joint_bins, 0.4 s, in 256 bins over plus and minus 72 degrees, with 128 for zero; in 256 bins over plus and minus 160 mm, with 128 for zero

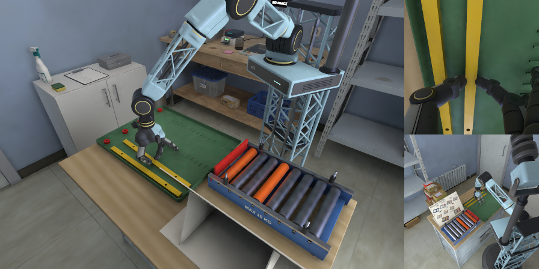R joints -30 59 -26 89 35 40 141, 780 159 28, 0 0 -100, -90 -45 0, 15, tips 0 -21 175, 30 112 167, 0 17 177, -30 111 168. Torso joints 626. Base. Camera 860 931 715, -30 -74 -60, -93 38 0

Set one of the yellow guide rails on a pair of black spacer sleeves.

128 127 128 128 128 129 128 1 128 129 128 128 123 131 128 128 128 128 126 129 128 128 128 128
